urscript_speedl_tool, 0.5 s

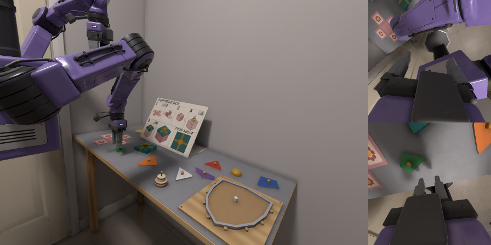R -307 329 793, 0 100 0, 71 0 -70, 28. L -320 -41 673, 0 100 0, 13 0 -99, 94. Base. Camera 399, 2 24 97, 100 -8 0

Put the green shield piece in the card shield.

speedl(in_tool([-0.001, 0.001, 0.001, 0.00, 0.00, 0.00]), a=5) # right
rq_move(180) # right
speedl(in_tool([0.000, -0.001, 0.000, 0.00, 0.00, 0.00]), a=5) # left
rq_move(0) # left
set_base([0.112, 0.007, 0.272])
